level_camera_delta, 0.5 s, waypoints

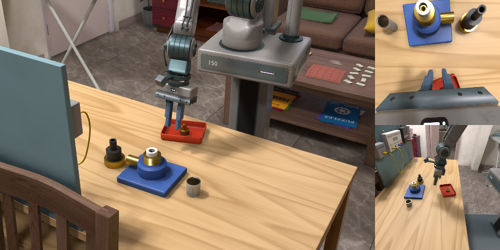R -31 696 1213, -10 98 -17, -89 -1 46, 22. Base. Camera 787, 1 50 87, 100 -1 0

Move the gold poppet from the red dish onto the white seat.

R539523603486502507505 B500500500
